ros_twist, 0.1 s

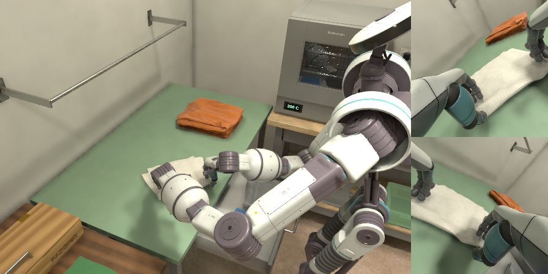R 591 43 838, 9 -8 -99, 69 -72 12, 32, tips 21 32 153, 30 85 154, 5 84 154. L 753 193 834, 8 -9 -99, -68 72 -12, 33, tips 21 -31 153, 30 -85 155, 6 -84 155. Base. Camera 107 1175 1938, 34 -75 -57, -91 -42 1

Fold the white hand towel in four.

right_twist: {linear: {x: -0.036, y: 0.036, z: 0.001}, angular: {x: 0.12, y: 0.08, z: 0.00}}
right_gripper: {position: 0.032}
right_thumb: {thumb_x: 0.000, thumb_y: 0.000, thumb_z: 0.000}
right_index: {index_x: 0.000, index_y: 0.000, index_z: 0.000}
right_middle: {middle_x: 0.000, middle_y: 0.000, middle_z: 0.000}
left_twist: {linear: {x: -0.023, y: 0.035, z: -0.001}, angular: {x: 0.13, y: 0.07, z: -0.01}}
left_gripper: {position: 0.032}
left_thumb: {thumb_x: 0.000, thumb_y: 0.000, thumb_z: 0.000}
left_index: {index_x: 0.000, index_y: 0.000, index_z: 0.000}
left_middle: {middle_x: 0.000, middle_y: 0.000, middle_z: 0.000}
cmd_vel: {linear: {x: 0.000, y: 0.000}, angular: {z: 0.00}}
